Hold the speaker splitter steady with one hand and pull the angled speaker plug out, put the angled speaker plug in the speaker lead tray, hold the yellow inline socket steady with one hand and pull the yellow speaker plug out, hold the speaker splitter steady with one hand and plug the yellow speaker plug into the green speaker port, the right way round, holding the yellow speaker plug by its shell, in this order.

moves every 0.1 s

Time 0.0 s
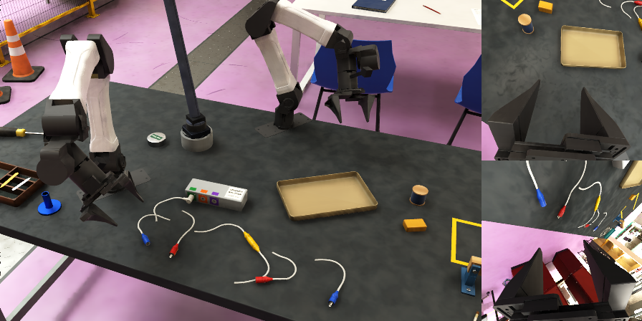C536 R438677444563574475572457554075 L581676536504580440400502496075

R500500500500500500460
R502499505500498501460 L496501498500503500500
R506498514500494502460 L490502494501507499500
R511496525500490504470 L483502489501512499500
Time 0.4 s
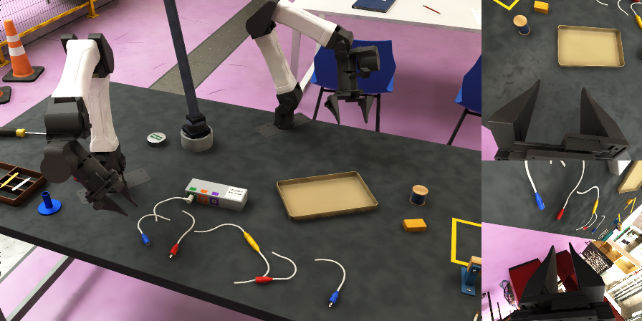C536 R439676447563575478570458558016 L579676535501580440400503501075

R514496534500486506500 L478502486501516499500
R516496540499483508500 L474503484502519498500
R517498544499482509500 L472504483502521498500
R517501545499481508500 L471505482502521498500
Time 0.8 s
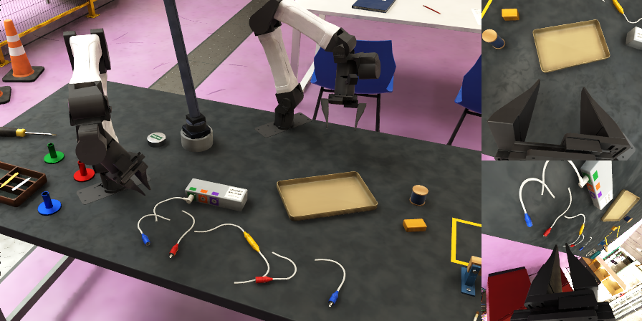C536 R446675462559580490560465572015 L569677529488581442404504526075

R517506545499481508500 L471505482502522498500
R517512544500481508500 L471505482502521498500
R518516544500482509500 L471504482502521498500
R518519543499483509500 L471504482502521497500
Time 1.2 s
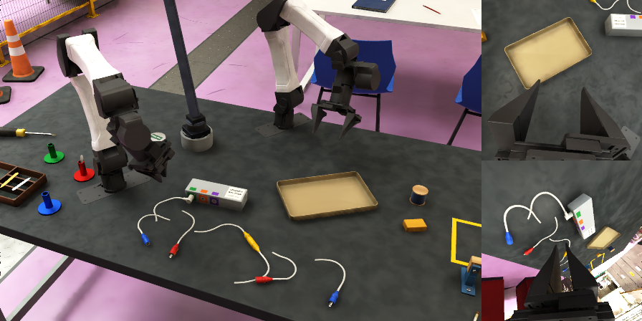C536 R453679479551586504543470585015 L558678521475582449415506552075

R516519539499484507500 L472504482503521497500
R513516532499487506500 L472504483503521497500
R509511523499490504500 L473505483502522498500
R506506514500494503500 L473505484502522498500
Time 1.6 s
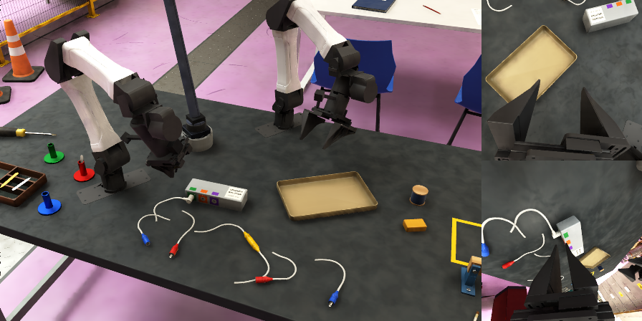C536 R458684490544589511531474591015 L547680515464584460432506573075

L472506483502522498500
R501502502 L472506483502521497500
R500501500499500500500 L472506483502521497500
L472505484502521497500
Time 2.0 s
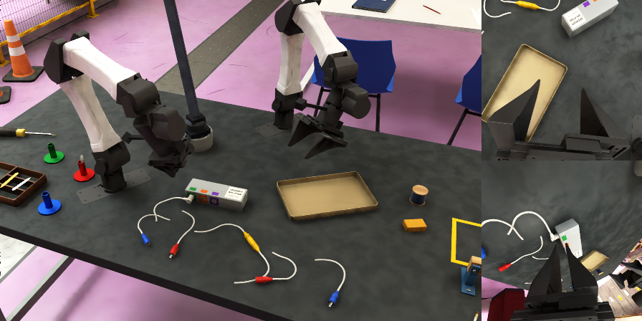C536 R458685491543590512529474592015 L537682508457586473456506589075

L471505484502521498500
L471506484502521498500
L471506483503522498500
L472506483503522497500
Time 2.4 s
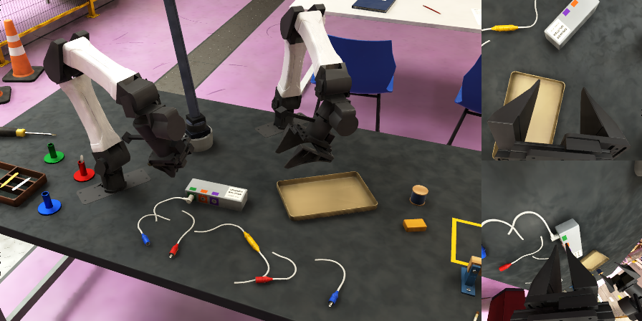C536 R458685491543590512529474592015 L526683502453588488482504598075

L472506483502522497500
L473506484502521497500
L473505484502521498500
L475505484502520498500
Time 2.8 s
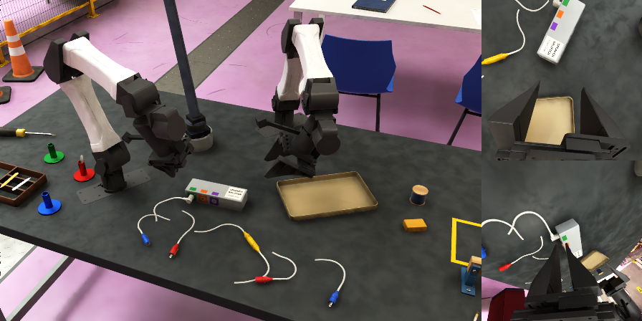C536 R458685491543590512529474592015 L515685495454589502509502600075

L477504485502519498500
L481504487501516498500
L486504490501513498500
L491504494501509499500
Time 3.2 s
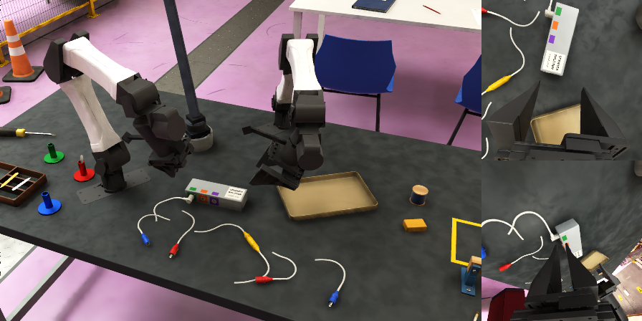C536 R458685491543590512529474592015 L509686490457590512528500596075

hold
hold
hold
hold
R503507496499499499500 L492508498
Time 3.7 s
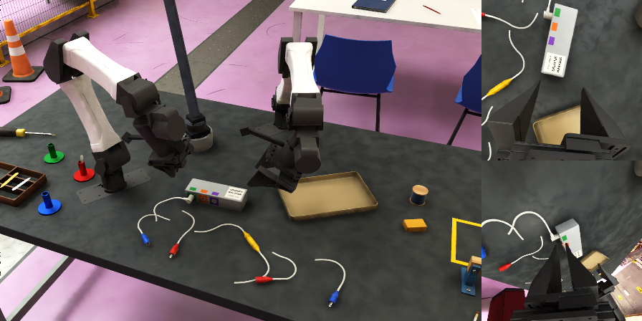C536 R458685491543590512530474592015 L508686490458590513531500595075

R504514493498498499500 L483516496501501500500
R506521491497496499500 L475524495502501501500
R506524491496496499500 L471528495502502502500
R505522491496496499500 L473528498502501502500
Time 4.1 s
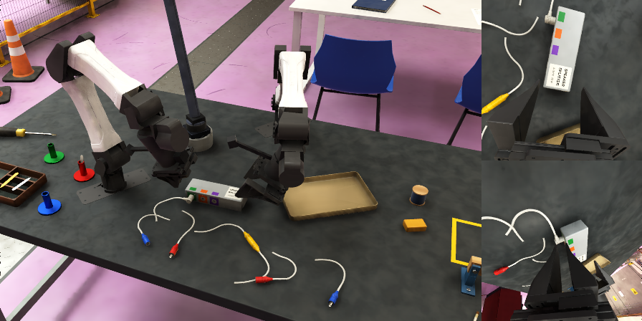C536 R460693488544589510525477594015 L499695488457589516533499595075

R503517493497497499500 L477526500
R502510495 L482522503
L487519503
L492512503
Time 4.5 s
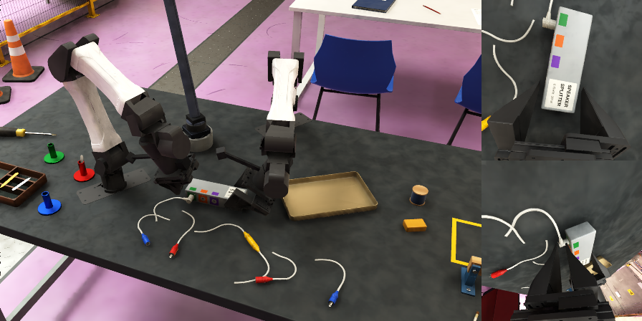C536 R460696486544589509523479595015 L493703489457589516533499594075

hold
hold
L499501500
L499501500501500501460
L499501500501500501460
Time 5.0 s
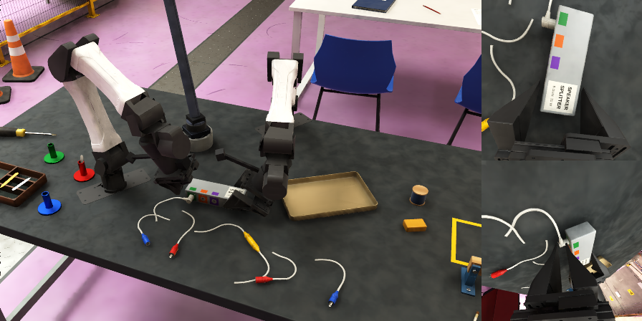C536 R460696486544589509523479595015 L492703489457589517533498594069

L499500500500500501460
L499500500500500500490
L499500500500500500490
L500500500500500500490
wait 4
R503510500
R507519501499501499500
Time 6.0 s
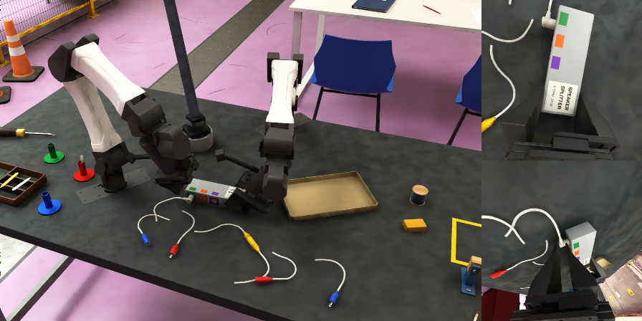C536 R461696487544589510523479595015 L492703489457589517533498594055

R509522501
R509518500
R505511500
hold
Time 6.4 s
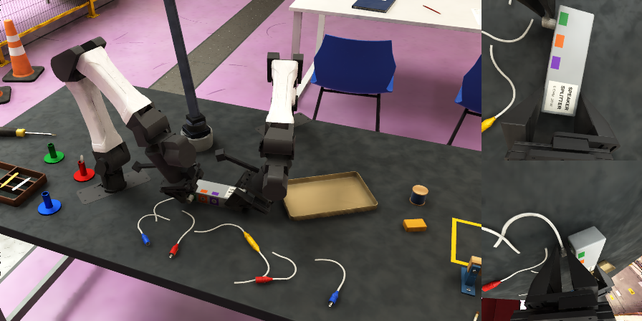C536 R464704487545589509524479595015 L492703489457589517533498594055

hold
hold
R501501500500501500485
hold
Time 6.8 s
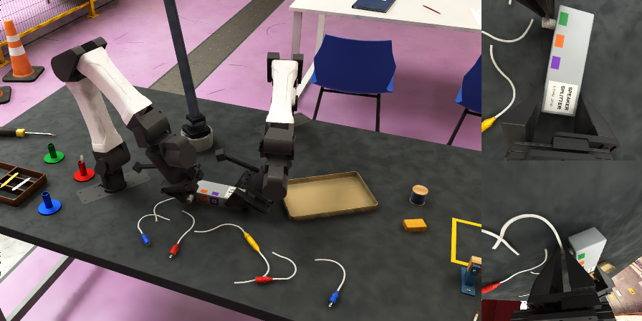C536 R464704487545589509524479595007 L492703489457589517533498594055

hold
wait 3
R501501490495501500500 L509511502500503493500
R502501481490502500500 L517520504500507487500
R502501476487502501500 L520521508500509486500
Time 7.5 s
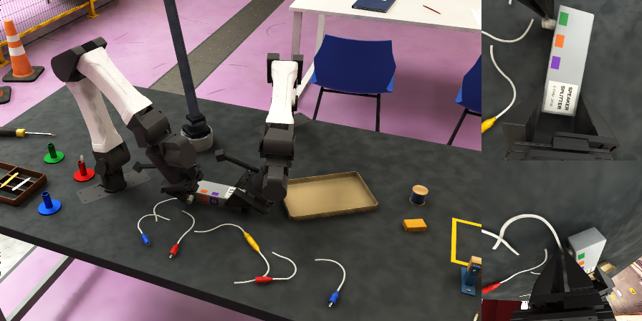C536 R463704486544589507525480595007 L492704489458589518534497594055

R503500470484502501500 L521520512500510486500
R503501465 L522519515501511486500
R503501460484503500500 L522519517502512486500
R502498460478504501500 L522519517
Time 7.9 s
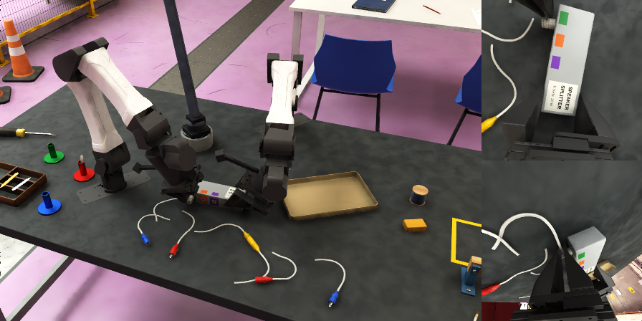C536 R464704486545589509525478594007 L493704489459589518534497594055

R500496461470504504500
R500495462470504504500
hold
hold
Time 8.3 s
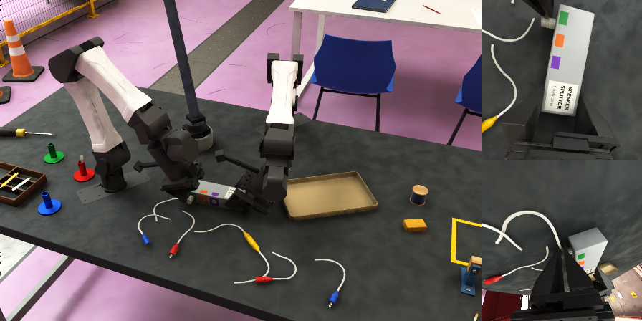C536 R463704485543590500526487596007 L493704489459589518534497594055

R502500461485503500500 L524518524503516487500
R502501458488503499500 L526518529505518486500
R502499458482504501500 L526518530
R501495458472504504500
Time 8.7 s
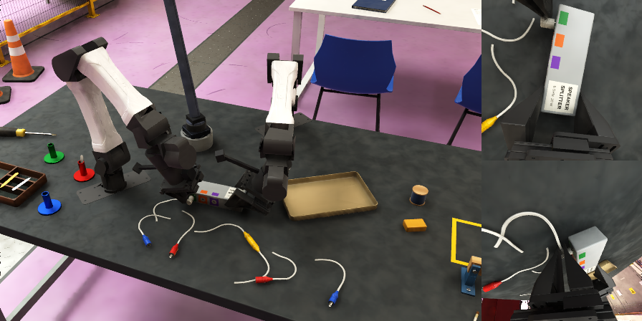C536 R463704485544590505525482595007 L493704489459589518534497594055

R501496458473502503500
R502499459479501501500 L526517530
R502499460482505500500
R502499461481510500500 L526517530505519486500
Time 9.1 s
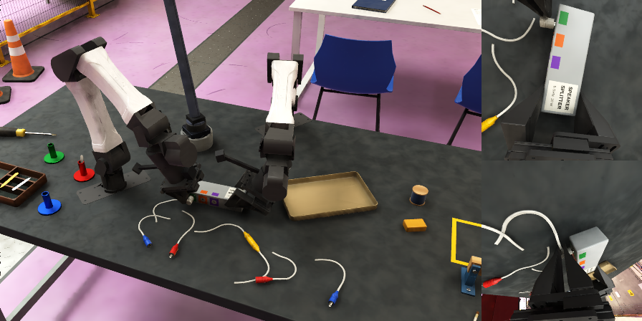C536 R463704484544590504524484596007 L493704489459589518534497594055

hold
R502498463
hold
hold
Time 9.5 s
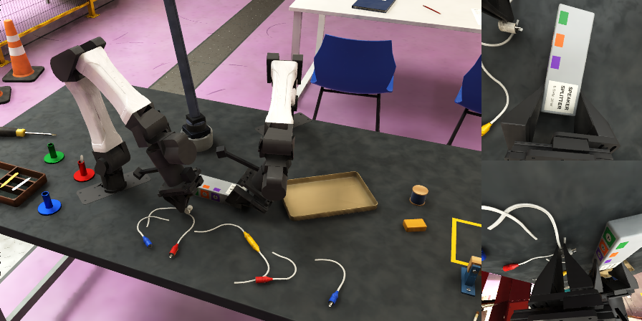C536 R463704476543589487532499595007 L494704493461589522543497590055

R502499493496501500500
hold
hold
hold
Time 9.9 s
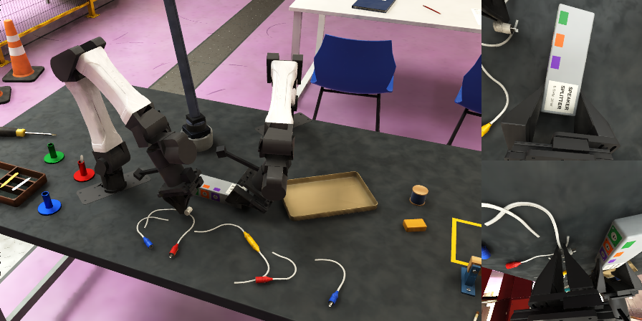C536 R464704475542589485532501595007 L494704493461589522543497590055

hold
hold
hold
hold
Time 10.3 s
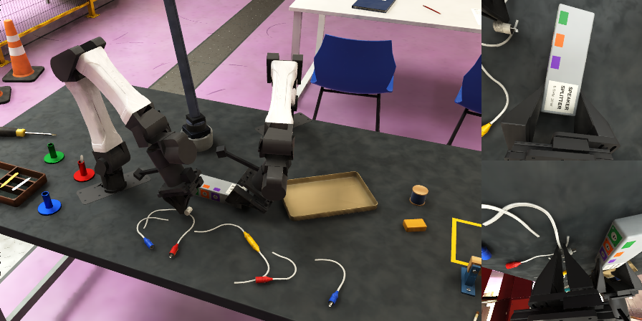C536 R464704475542589485532501595007 L494704493461589522543497590055

hold
hold
hold
hold
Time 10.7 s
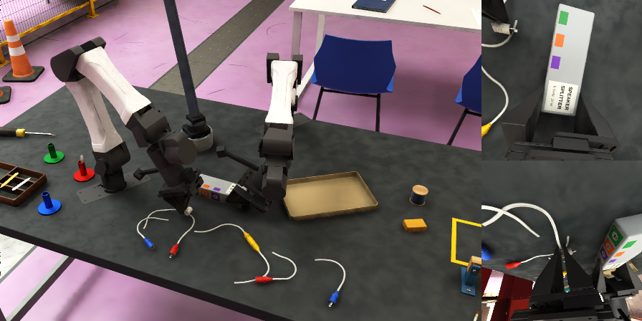C536 R464704475542589485532501595007 L494704493461589522544497590055

hold
hold
hold
hold
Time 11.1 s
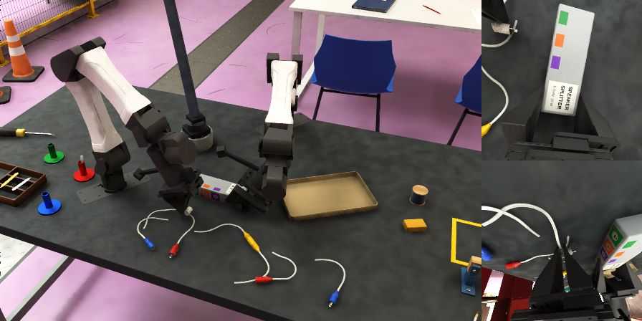C536 R464704475542589485532501595007 L494704493461589522544497590055

hold
hold
hold
hold
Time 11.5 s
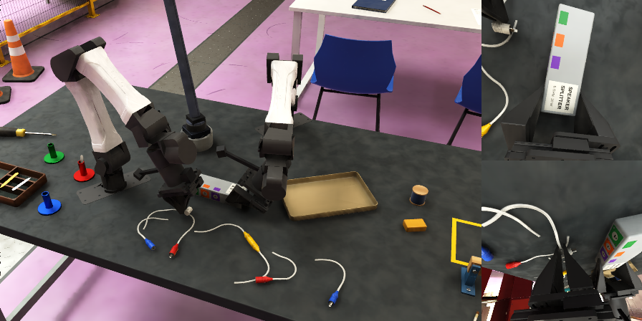C536 R464704475542589485532501595007 L494704493461589522544497590055

hold
hold
hold
hold
L517515509503503489500
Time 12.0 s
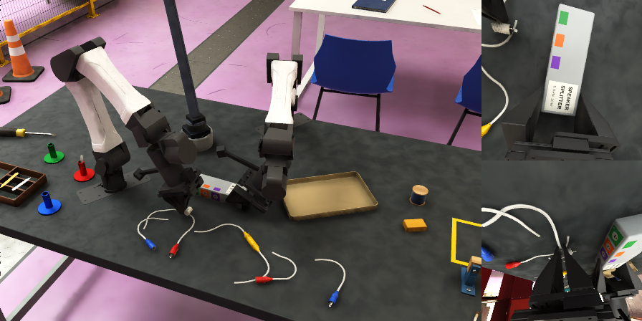C536 R464704475542589485532501595007 L494704493461589522544497590055

L512511504502500491500
L506507498501496495500
L500502491500492498500
L496500488500491500500
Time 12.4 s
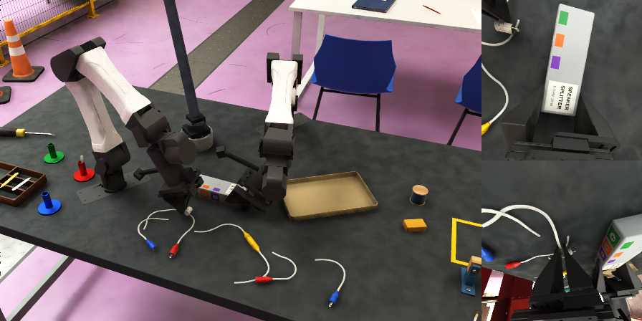C536 R464704475542589485532501595007 L493704492459589521539497592055

L496499488498493501520
L497499491498496501500
hold
hold
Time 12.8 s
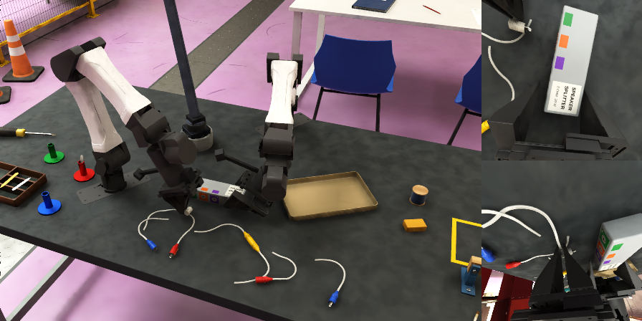C536 R464704475542589485532501595007 L492703489457589518534498594075

hold
hold
R501498498500500499500 L500497498
R502493500502500496500 L505487496
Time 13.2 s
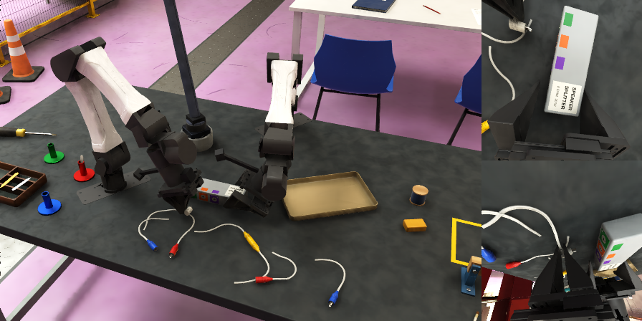C536 R464704475542589485532500595007 L492703489457589517534498594075

R503485502504500492500 L511475494
R505477507507500487500 L522465496498501499500
R510472513510500484500 L533460500496503496500
R521474524511500484500 L543465508493507492500
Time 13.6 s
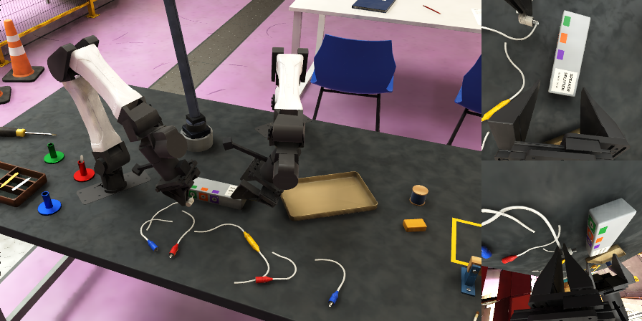C536 R466696477555583492532488594007 L500692488459590516534499594075

R533477532512502485500 L552471515490510489500
R546482529512507490500 L556475519489511487500
R556487519512512495500 L558477521489512486460
R564491510512515499500 L558478520488512486460
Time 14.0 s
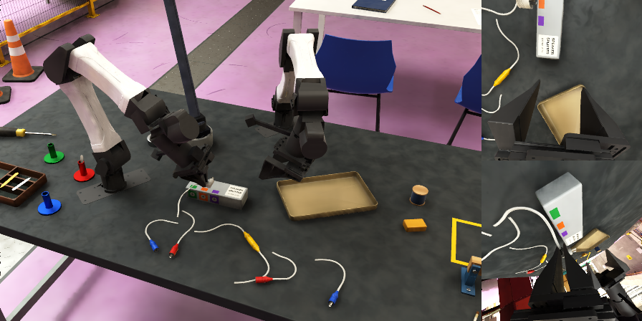C536 R481689487566575499536470588007 L520682494475596507547506588066

R566494503512517501500 L556480520488513486464
R566495501512518502500 L553481518488513486500
R565495500512518503500 L549483515489513486500
R564495500513518503500 L544485511488512486500
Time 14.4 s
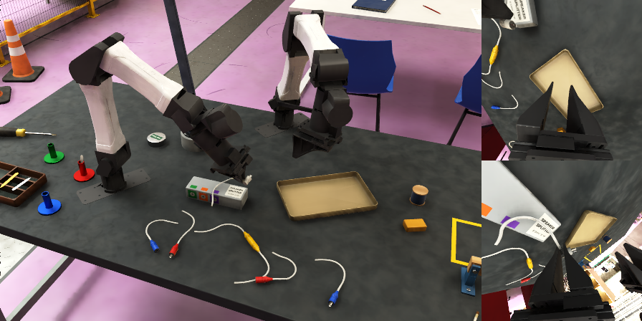C536 R506687488564577497555458572007 L539675500492600495562509578030

R564495500513519504500 L540487508488512486500
R562496501513519504500 L535490505488512486500
R562496501512518504500 L531492503488512486500
R562497500512518504500 L528493501488513485500
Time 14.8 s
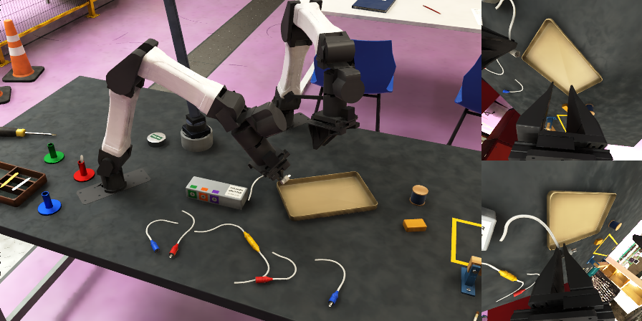C536 R530685488560580495571450549007 L553671502508597479575508566030

R560498500512518505500 L525494499488513486500
R558502500512517505500 L524496498488512486500
R552509500511516504500 L521497497489511487500
R537524501508511503500 L516497498492508490500
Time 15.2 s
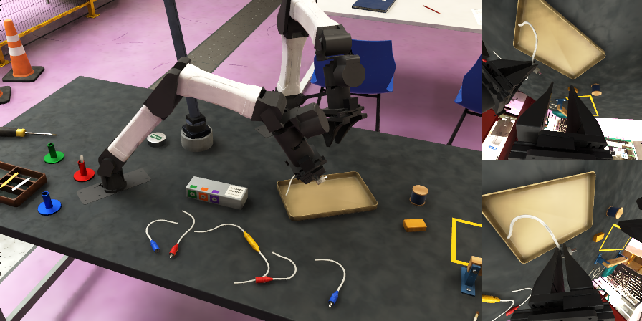C536 R553684488555583495581448525007 L562670502520590462585503552030

R521536502505507503500 L512497498494506493500
R509538501
R505530499
R502518499 L502499500
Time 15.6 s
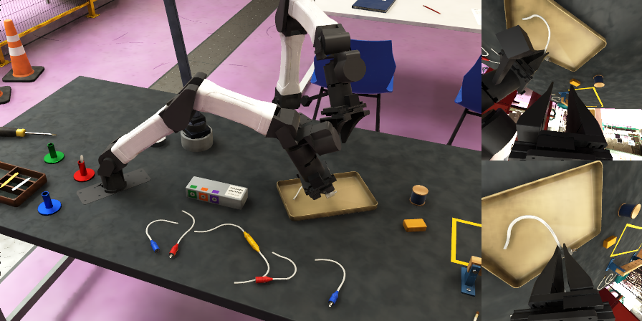C536 R558696488553585496584449518007 L565669501523587457588501548030

R501509500
R500504500500501500500
hold
hold
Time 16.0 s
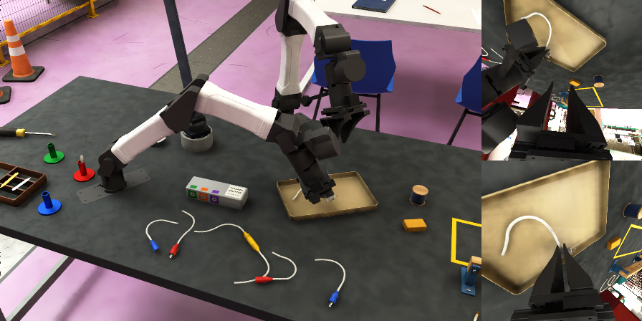C536 R558698488552585496584449517007 L565669501523587457588500548030

R501500499
hold
R502502500
R501504500
R501506499
R501508500
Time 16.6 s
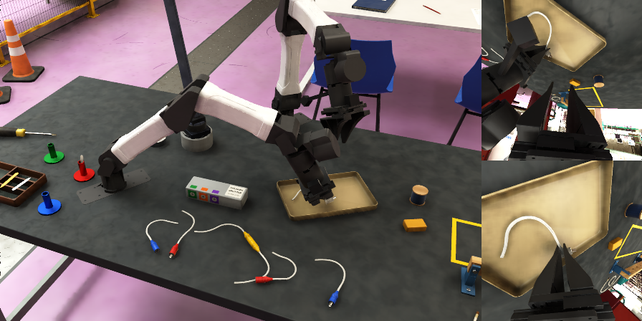C536 R558700488552585496584449517007 L565669501523587457588500548030

R501507500
R501508499
R501508500
R501508500
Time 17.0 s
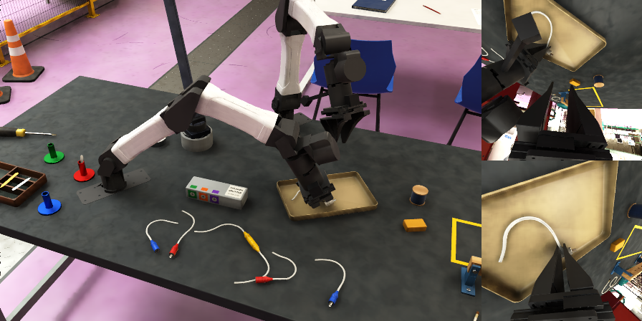C536 R558702488553585496584449517007 L565669501523587457588500548030

R500508499
R501508499
R499500500 L500500500500500500500
hold
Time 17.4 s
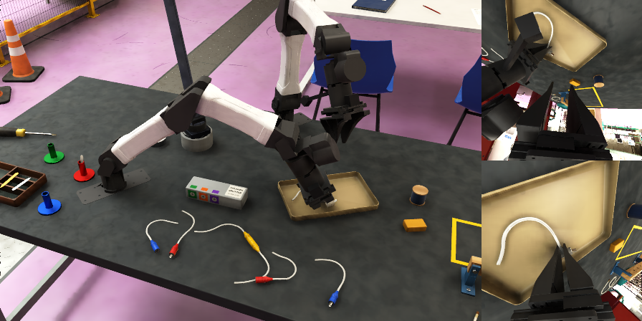C536 R559703488554584496583448518007 L565669501523587457588501548030

hold
hold
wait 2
R499501499500500501517
hold
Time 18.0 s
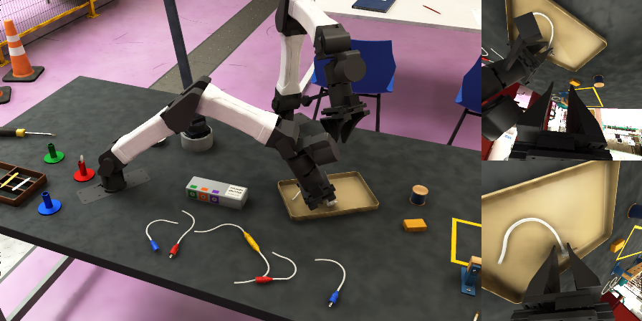C536 R559702488553584496584448517024 L565669501523587457588501548030

hold
hold
hold
hold
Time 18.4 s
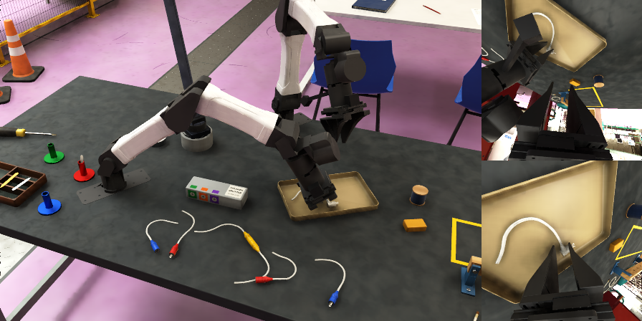C536 R559702488553584496584448517024 L565669501523587457588501548030

R498500500
R495490501
R490479499
R480470492501499499500
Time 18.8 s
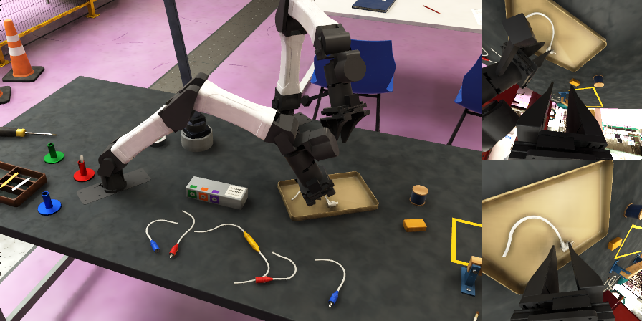C536 R557699488553585496584449517024 L565669501523587457588501548030

R470469485502498498500 L498501499
R461476476503497497500 L489504493
R457483472503496496500 L479509486
R454486469503495496500 L467515478
